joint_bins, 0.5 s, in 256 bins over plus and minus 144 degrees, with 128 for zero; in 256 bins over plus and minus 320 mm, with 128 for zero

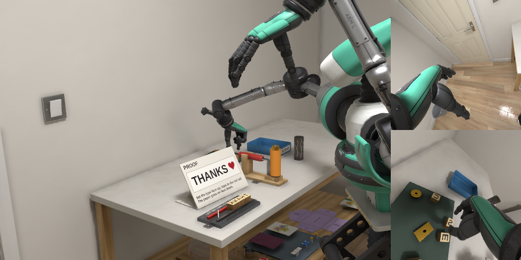R joints -49 112 30 70 83 -93 132, 401 -645 62, -1 -1 -100, -71 -70 1, 20, tips 15 22 124, 15 71 126, 6 44 74, -10 40 66, -22 39 60. L joints 143 66 -72 91 94 -115 26, 379 356 511, 1 0 -100, -100 0 -1, 96, tips 15 12 123, 21 -106 124, 4 -106 125, -13 -107 122, -28 -104 102. Torso joints 245. Base. Camera 479 1275 652, 4 -97 -25, -100 -3 -4

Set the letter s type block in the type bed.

134 121 124 141 115 132 143 54 128 128 128 128 128 128 128 128 128 128 128 128 128 128 128 128 128 128 128 128 128 128 255 128 128 128 128 128 128 128 128 128 128 128 128 128 128 128 128 128 128 128
